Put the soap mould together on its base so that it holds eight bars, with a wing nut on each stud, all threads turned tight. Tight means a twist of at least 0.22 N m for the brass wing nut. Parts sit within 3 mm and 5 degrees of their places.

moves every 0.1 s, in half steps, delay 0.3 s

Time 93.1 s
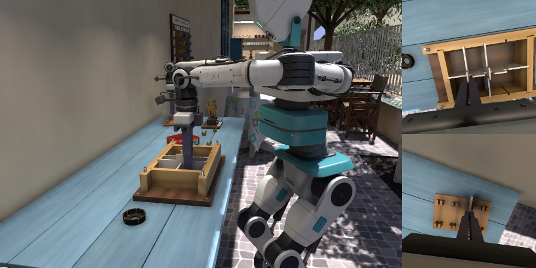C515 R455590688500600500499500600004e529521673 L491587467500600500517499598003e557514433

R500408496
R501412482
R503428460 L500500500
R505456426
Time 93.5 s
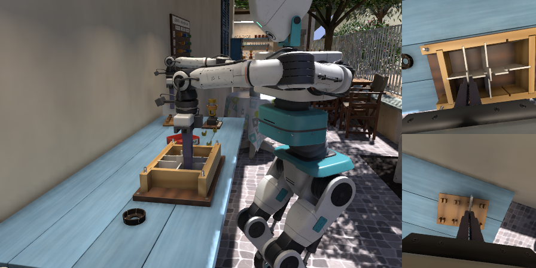C515 R455579687499600500499500600004e529519673 L491588467500600501517499598003e557513433

R508480398
R509494384
R509500376e496488496
R509502372
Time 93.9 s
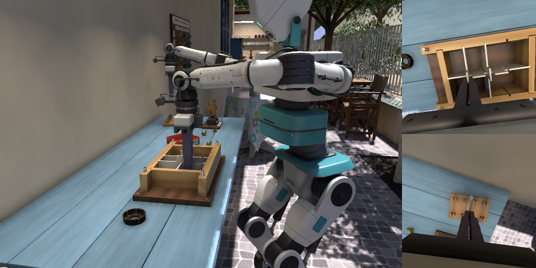C515 R456564678499600501499499600004e528516672 L491588467500600501517499598003e557513433

R509500372
R511502372
R511502372
R513500373
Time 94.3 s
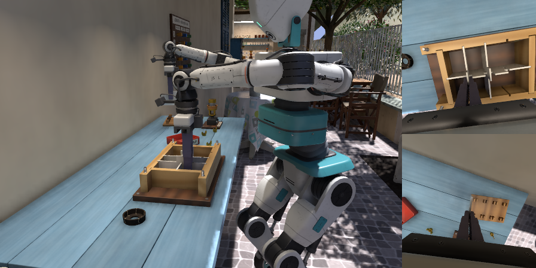C515 R458562652499600502499498600004e528515671 L491588467500600500517499598003e557513433

R516502371
R518502371e459468457
R517502373e458466449
R517500375e454470440
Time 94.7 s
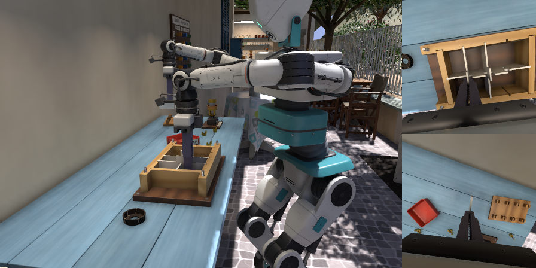C515 R460562624500600501499499600004e521510666 L491588467500600500517500598003e557513433

R517502375e455472434
R517500373e455472427
R519500375e458476419
R519500375e462478413
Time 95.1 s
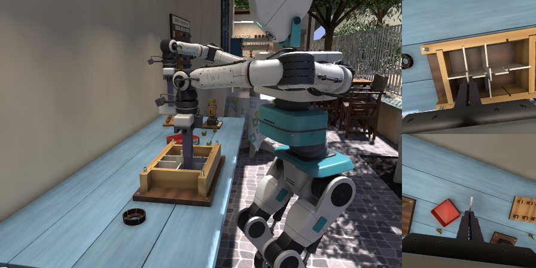C515 R464563596500600501499499600004e510503654 L491588467500600500517500598003e557513433

R521500375e467480405
R523498377e473484404
R523500377e479488400
R523500377e486492395
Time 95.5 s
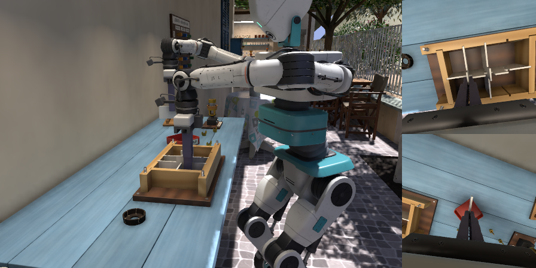C515 R468563571500600501499499600004e501498635 L491588467500600500517500598003e557513433

R523500377e494496393
R523500379e502500392
R523500385e510502394
R519500405
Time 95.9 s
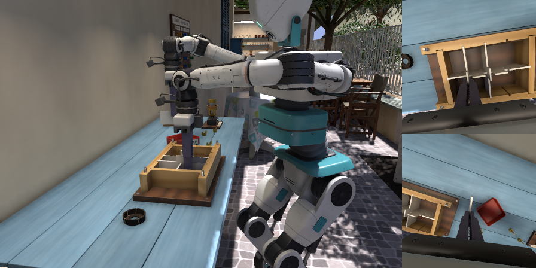C515 R474563540500600501499499600004e496495611 L491588467500600500517500598003e557513433

R513500433
R504498466
R501498490
hold
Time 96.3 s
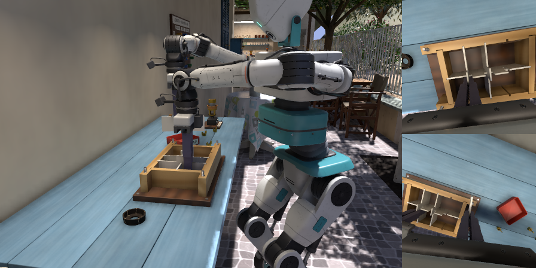C515 R479563515500600501499499600004e498495588 L491588467500600500517499598003e557513433

hold
hold
hold
L500500500500500500514
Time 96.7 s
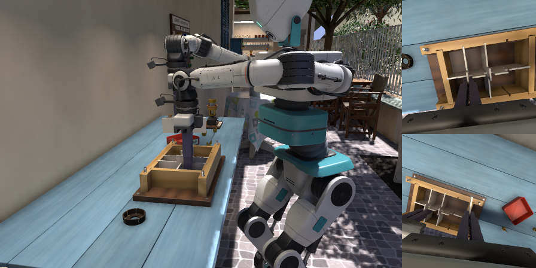C515 R480563511500600500499500600004e499496583 L491588467500600501517499598003e557513433

hold
hold
hold
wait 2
L500488500
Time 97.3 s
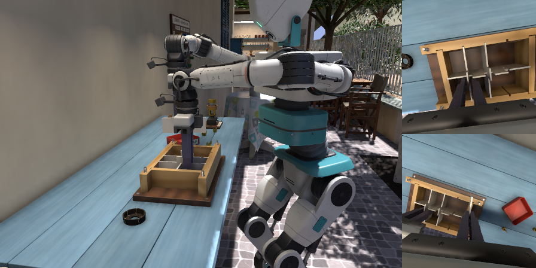C515 R480563511500600500499500600004e499496584 L491588467500600501517499598017e557513433

L500464500
L508444503500502500500
L520432507500506500500
L541438519500514500516
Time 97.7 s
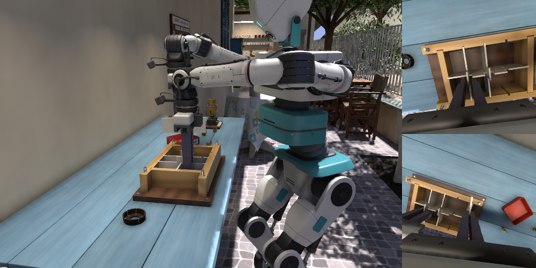C515 R480563511500600500499500600004e499496584 L491586467500600501518499598017e557512433

L568462531498522500500
R505500488500504500500 L591482539498530500500e542486475
R512500467500512500500 L603494544500534498500e546488473
R518504447500518500500 L595500541502532498500e540492479
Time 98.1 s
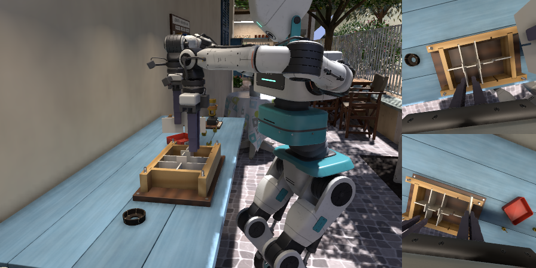C515 R480563511500600500499500600004e499496584 L497573470500600500525500597017e561507431

R521510437500520502500 L576502534502524498500e527498486
R518514447500518502500 L548502524500516498500
R510514469500512500500 L521500510
R505512486498506500500
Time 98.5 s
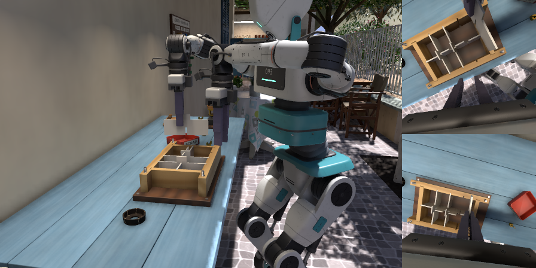C515 R483563503500600501509499600004e501496577 L518571479499600500547501588033e571505426

R503510492
R500506496
hold
hold
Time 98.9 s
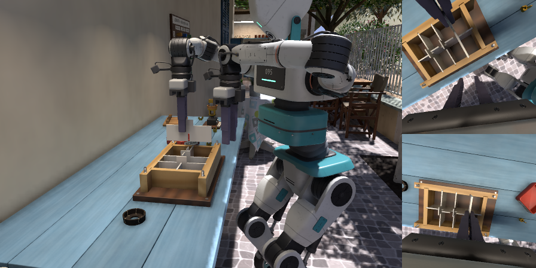C515 R485566496500600500517500598004e504499569 L523571481500600500552501586033e573504425

hold
hold
hold
R500510500
R500520500
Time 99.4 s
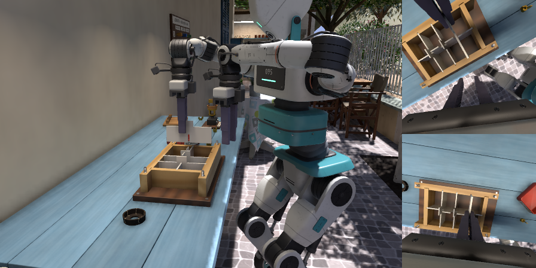C515 R485567496499600500517500599004e504499569 L523571481500600500552500586033e573505425

R500526500
R500526498
R500522500
R500518500
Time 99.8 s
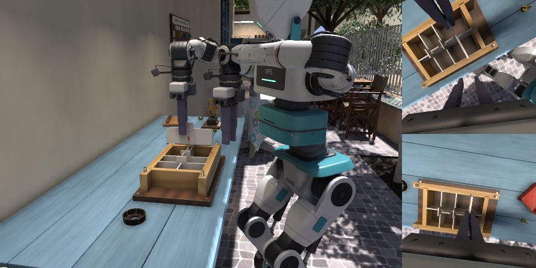C515 R485569496500600500517500599004e504500569 L523571481500600500552500586033e573505425

R500520500
R500524500
R500526500
R500526500
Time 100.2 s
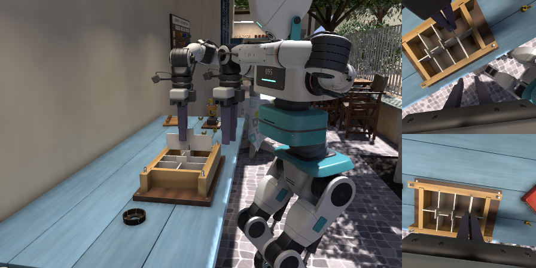C515 R485574496500600500517500599004e503502569 L523571481500600500552500586033e573505425

R500526500
R500526500
R500528500
R500528500
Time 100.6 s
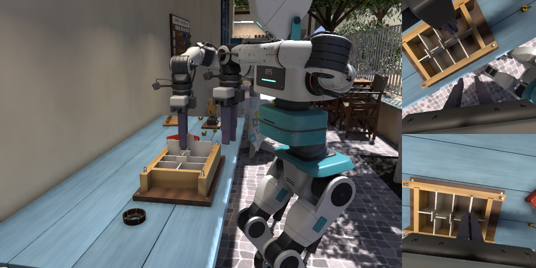C515 R485580496500600500517500599004e502505569 L523571481500600500552500586033e573505425

R500522500
R500514500
hold
hold
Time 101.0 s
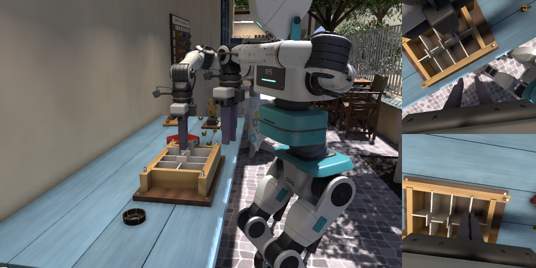C515 R485586496500600500517500599004e501508568 L523571481500600500552500586033e573505425

hold
R500500500500500500514
hold
hold
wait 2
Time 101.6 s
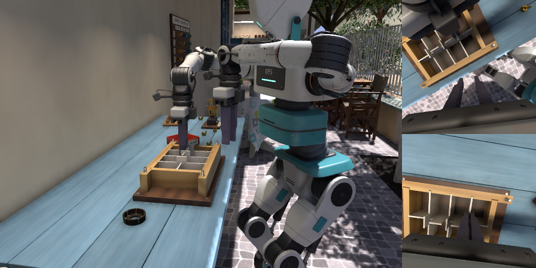C515 R485588496500600500517500599004e501509568 L523571481500600500552500586033e573505425

hold
R500486500
R500464500
R495442508500496500500
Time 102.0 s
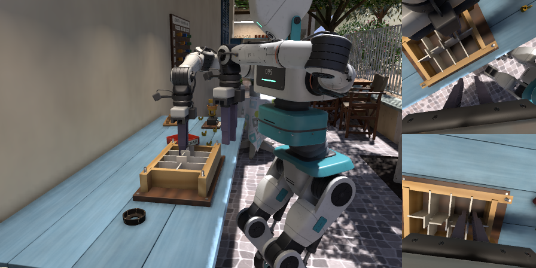C515 R485588496500600500517500599018e501509568 L523571481500600500552500586033e573505425

R489430519500490500500
R475440542502478498516
R459464571502462498500
R447484592500452500500
